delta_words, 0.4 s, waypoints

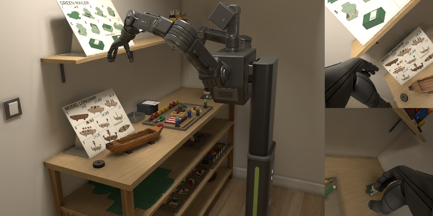R 239 350 2262, 0 100 0, -10 0 99, 26, tips 13 20 105, 20 59 105, 5 59 105, -8 34 56, -18 33 50. L -193 221 1431, 0 100 0, 89 0 -45, 81, tips 13 10 103, 18 -89 104, 3 -90 105, -11 -90 102, -24 -88 86. Base. Camera 1574, -1 30 95, 100 4 0

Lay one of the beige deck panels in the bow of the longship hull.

R right 1 up 1 near 1 close 1t500500500i500499500m500500500r500500500l499500500 L right 1 near 1 B498587489
